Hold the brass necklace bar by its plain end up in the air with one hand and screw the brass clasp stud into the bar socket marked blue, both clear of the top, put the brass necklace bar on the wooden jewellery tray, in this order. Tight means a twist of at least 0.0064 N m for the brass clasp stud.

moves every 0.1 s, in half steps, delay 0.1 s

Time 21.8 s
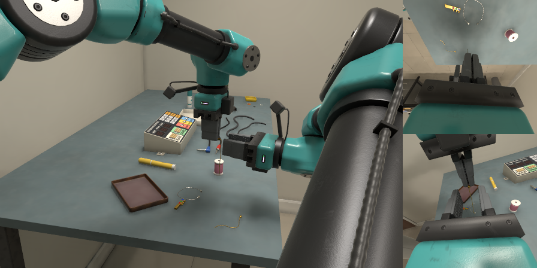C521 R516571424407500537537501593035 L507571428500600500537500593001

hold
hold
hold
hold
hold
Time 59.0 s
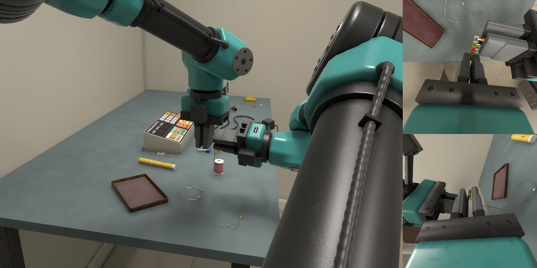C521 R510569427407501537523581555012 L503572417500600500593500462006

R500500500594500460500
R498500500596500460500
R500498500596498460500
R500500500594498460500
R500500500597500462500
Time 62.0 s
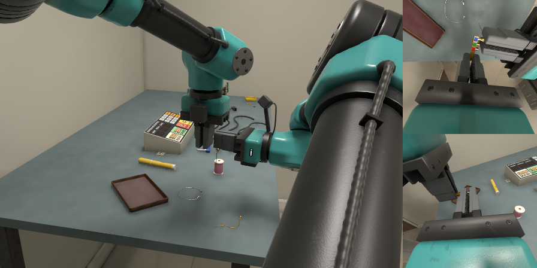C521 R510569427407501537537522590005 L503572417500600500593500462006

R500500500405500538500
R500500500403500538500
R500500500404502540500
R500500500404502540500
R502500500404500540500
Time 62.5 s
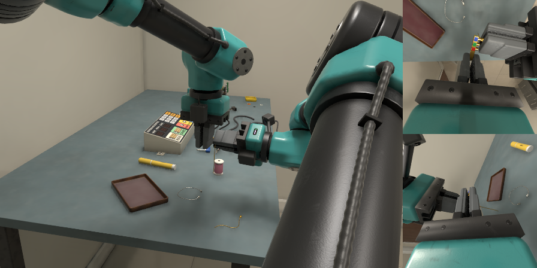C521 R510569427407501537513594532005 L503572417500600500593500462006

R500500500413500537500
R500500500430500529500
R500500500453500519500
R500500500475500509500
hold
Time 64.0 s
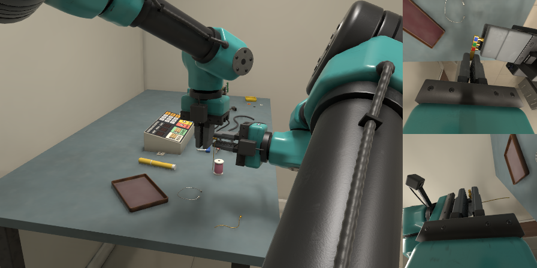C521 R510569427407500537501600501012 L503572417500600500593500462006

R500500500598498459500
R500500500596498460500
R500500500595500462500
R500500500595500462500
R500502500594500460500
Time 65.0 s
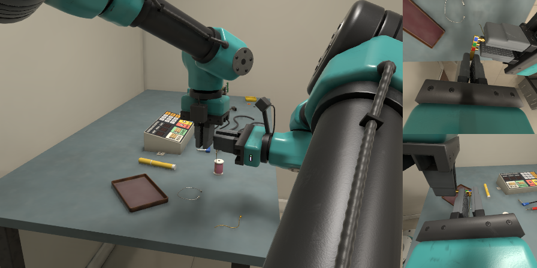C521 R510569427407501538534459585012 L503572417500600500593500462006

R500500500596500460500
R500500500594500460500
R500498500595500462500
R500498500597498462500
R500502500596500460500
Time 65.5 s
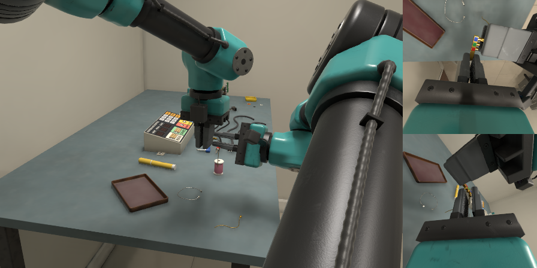C521 R510569427407500538505401513012 L503572417500600500593500462006

R500502500591500463500
R500500500574500470500
R500500500553500478500
R500498500528500487500
hold
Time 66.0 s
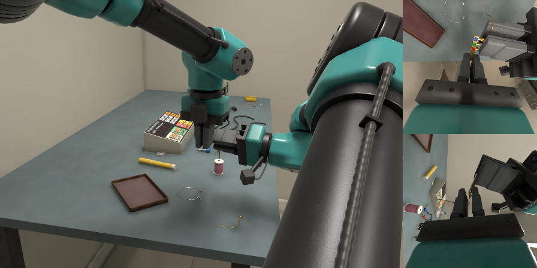C521 R510569427407500538479417448012 L503572417500600500593500462006

R500500500
R500502500498500500497
hold
R500500500500500500497
hold
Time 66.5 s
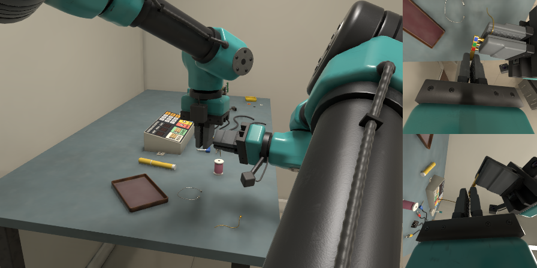C521 R510569427407500538478418447005 L503572417500600500593500462006

hold
hold
R500500500496500503500
R500500500483500507506
R500500500464500515500
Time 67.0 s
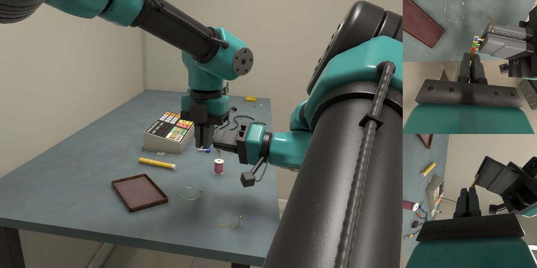C521 R510569427407500538479416449004 L503572417500600500593500462006

R500500500438500526500
R500500500415500536500
R500500500406500540500
R500500500406500540500
R500500500404500540500
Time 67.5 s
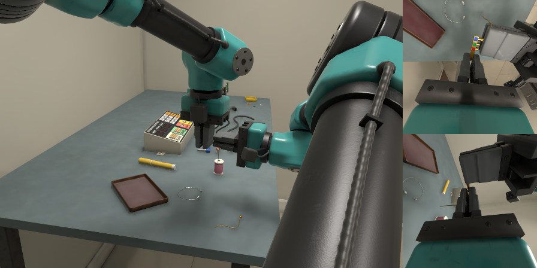C521 R510569427407500538507402517004 L503572417500600500593500462006

R500500500403500538500
R500500500403500538500
R500500500405502538500
R500500500406502540500
R500500500406500540500
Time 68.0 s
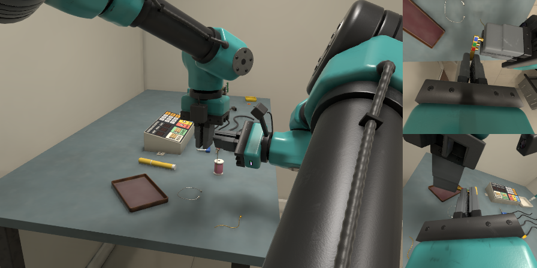C521 R510569427407501538535462586004 L503572417500600500593500462006

R500500500404500540500
R500500500404500540500
R500500500405500538500
R500500500405500538500
R500500500405502538500
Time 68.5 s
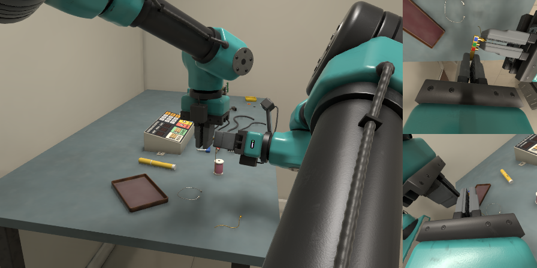C521 R510569427407501537531556577004 L503572417500600500593500462006

R500500500402502541500
R500500500404500540500
R500500500404500540500
R500500500413500535500
R500500500436500526500
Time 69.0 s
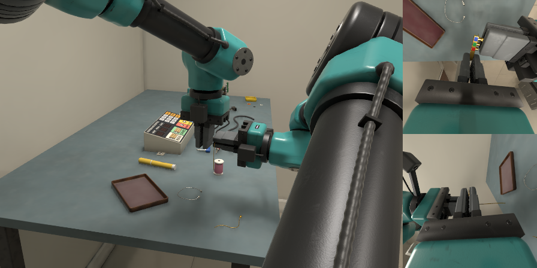C521 R510569427407501537500600498004 L503572417500600500593500462006

R500500500461500518510
R500500500474500511509
R500500500483500505500
hold
hold
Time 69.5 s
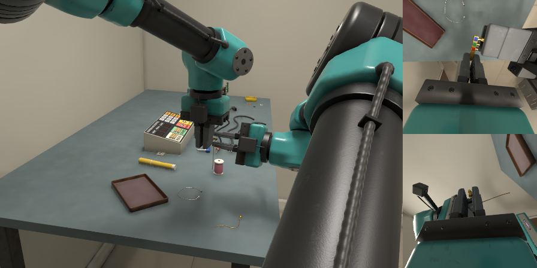C521 R510569427407501537488594467013 L503572417500600500593500462006

hold
hold
hold
hold
hold
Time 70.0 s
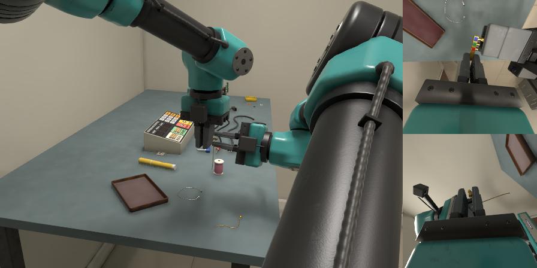C521 R510569427407501537488594467013 L503571417500600500593500462006

hold
hold
hold
hold
hold
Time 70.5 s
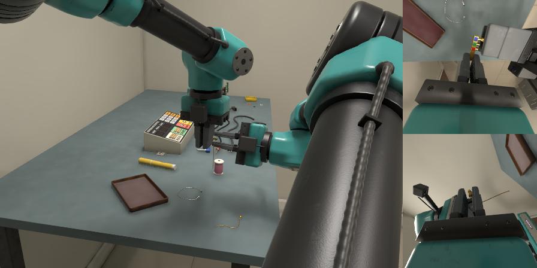C521 R510569427407501537488594467013 L503572417500600500593500462006

hold
hold
hold
hold
hold
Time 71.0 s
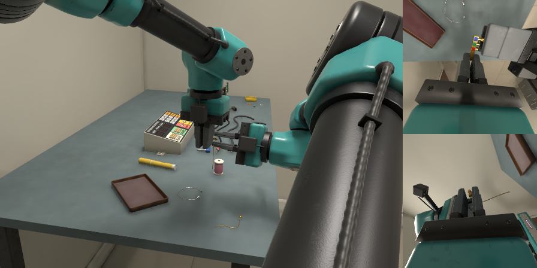C521 R510569427407501537488594467013 L503572417500600500593500462006

hold
hold
R513500495502500500517
R528500489504500499500 L498500500
R549500481506500499500 L489500504
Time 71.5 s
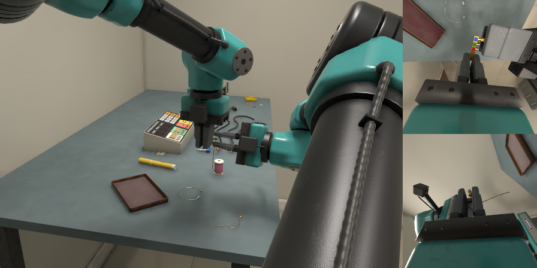C521 R512569426407501537488594468019 L503572417500600500593500462006

R562500474506500499500 L475498509500498500500
R570500471506500497500 L452496515500484500500
R572500470506500497500 L429494521500470500500
R572500470506500497500 L409492525498460500500
R566500473506500499500 L399492525498454500500
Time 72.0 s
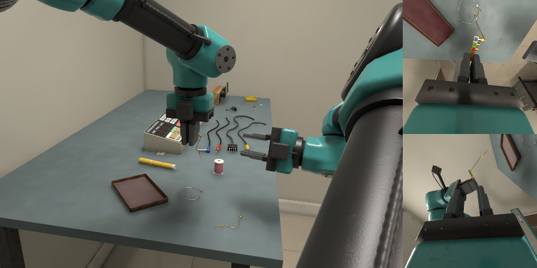C521 R530569419407501537490596473030 L490571421501600500597499477006

R553500480506500499500 L393500526500452500500
R534500486 L402518522500452502500
R517500493502500500500 L432554519498452502500
R504500497502500500500 L466588513498454500500
R500502500 L489608508500458500500
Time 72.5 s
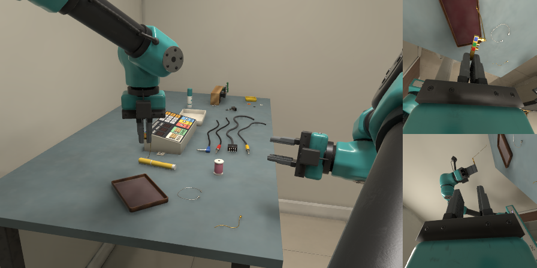C521 R540569415407500537491597477030 L467578427500600499597500523006

L499604504500466502500
L498600500500480502500
L496582499
L493556497
L489530496
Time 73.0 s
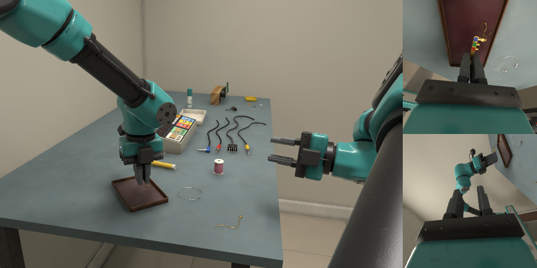C521 R540569415407500537491597477030 L465604427500600499591501542006

L493512497
L498504498
hold
hold
hold
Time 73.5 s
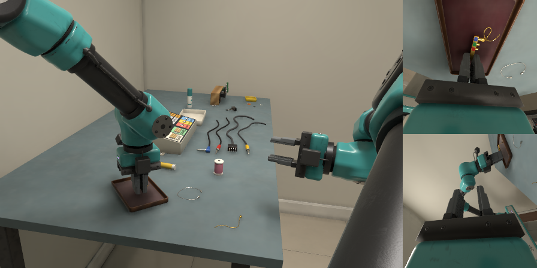C521 R540569415407500537491597477030 L464607426500600500591500542006

L498502498
L495506497
L493508497
L493508497
L493510497
L494508499
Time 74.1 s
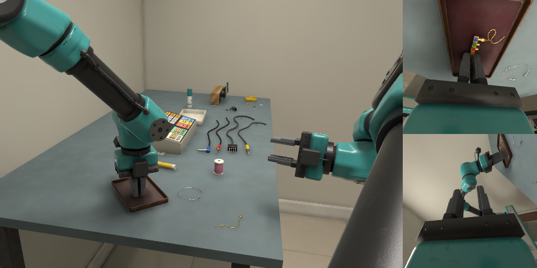C521 R540569415407500537491597477030 L462609426500600500591500542006

L496506499
L500506500
L500506500
L500504500
L500504500
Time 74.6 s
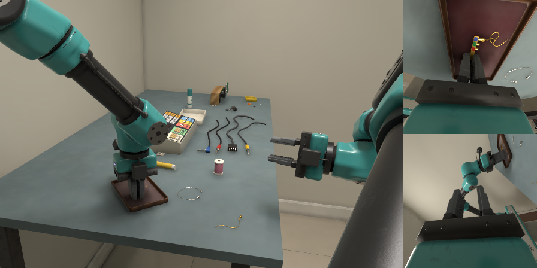C521 R540569415407500537491597477030 L462610425500600500591500542006

L500504500
L500504500
L500506500
L500500500
hold
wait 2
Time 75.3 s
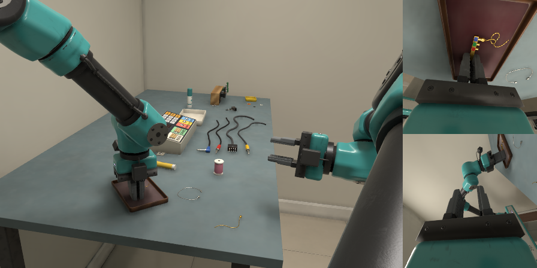C521 R540569415407500537491597477030 L462611425500600500591500542006

hold
hold
L500500500500500500510
L500500500500500500509
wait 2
L500496500
L500482500
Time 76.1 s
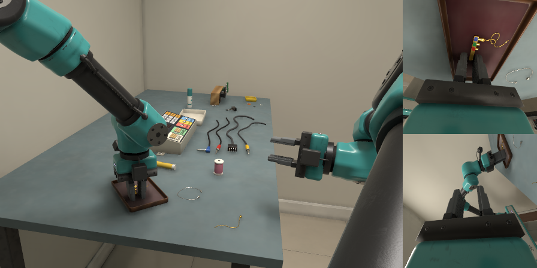C521 R540569415407500537491597477030 L462611425500600500591500542015

L499464496
L496440489
L490422479
L486416468
L482420459
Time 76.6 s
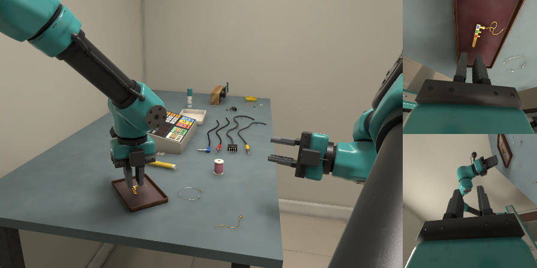C521 R540569415407500537491597477030 L460596422500600500591500542015

L477430453
L476436449
L482454459
L487472474
L494488489
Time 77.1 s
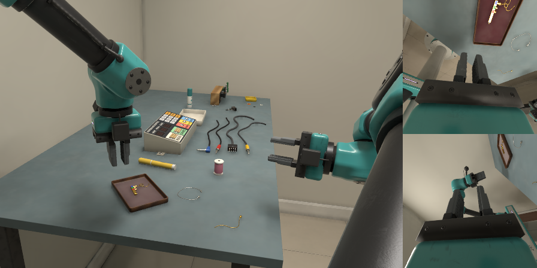C521 R540569415407500537491597477030 L455579410500600500591500542015

hold
hold
hold
hold
hold
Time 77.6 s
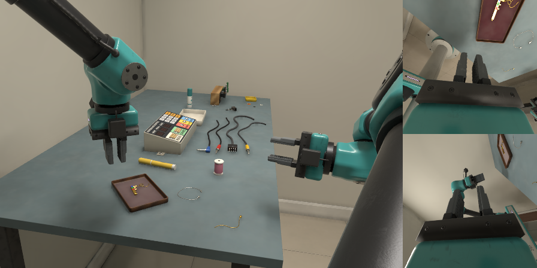C521 R540569415407500537491597477030 L455578410500600500591500542015

hold
hold
hold
hold
hold
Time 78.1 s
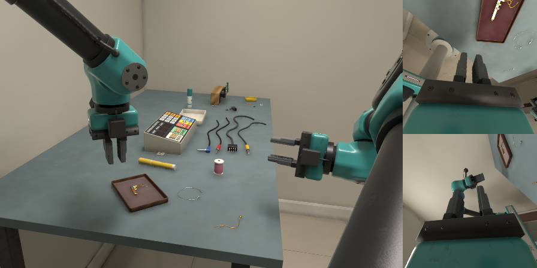C521 R540569415407500537491597477030 L455579410500600500591500542015

done
